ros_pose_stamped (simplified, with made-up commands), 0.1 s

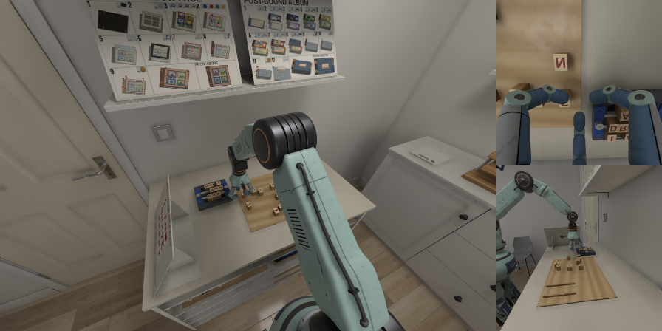R 556 9 72, 0 1 -100, 54 84 1, 33, tips 0 -25 132, 21 12 132, -21 13 132. Base. Camera 47 177 722, 70 -29 -65, -39 -92 0
pose: {position: {x: 0.5564, y: 0.0088, z: 0.0720}, orientation: {x: -0.284, y: -0.959, z: -0.005, w: 0.002}}
gripper: {position: 0.0332}
thumb: {thumb_x: 0.0000, thumb_y: -0.0248, thumb_z: 0.1320}
index: {index_x: 0.0212, index_y: 0.0121, index_z: 0.1321}
middle: {middle_x: -0.0211, middle_y: 0.0126, middle_z: 0.1325}
base: {forward: 0.0000, left: 0.0000, turn_left: 0.000}

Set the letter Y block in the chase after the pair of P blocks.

pose: {position: {x: 0.5406, y: -0.0134, z: 0.0719}, orientation: {x: -0.493, y: -0.870, z: -0.004, w: 0.003}}
thumb: {thumb_x: 0.0000, thumb_y: -0.0250, thumb_z: 0.1320}
index: {index_x: 0.0213, index_y: 0.0122, index_z: 0.1321}
middle: {middle_x: -0.0208, middle_y: 0.0123, middle_z: 0.1324}
base: {forward: -0.0001, left: 0.0000, turn_left: 0.000}
